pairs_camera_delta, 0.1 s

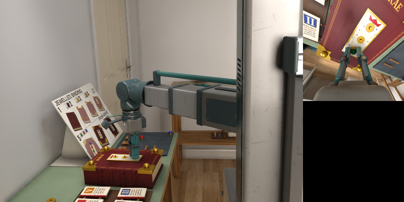R -61 184 1121, 5 97 22, -37 -19 91, 17. Camera 510, -5 -97 -22

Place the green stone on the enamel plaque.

position x=+0 y=+0 z=+0 grip=+10
